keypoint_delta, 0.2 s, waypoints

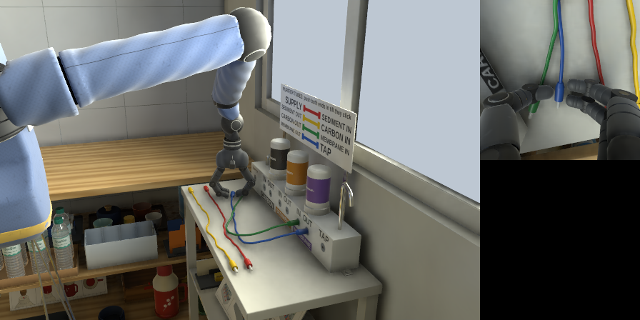R -27 635 1430, 0 100 0, -100 0 4, 20, tips 0 -22 159, 15 21 160, -15 21 160. Base. Camera 641, 0 33 94, 100 0 0

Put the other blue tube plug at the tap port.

R501501500494499500503499500t500503500i500497500m500498500 B500501500
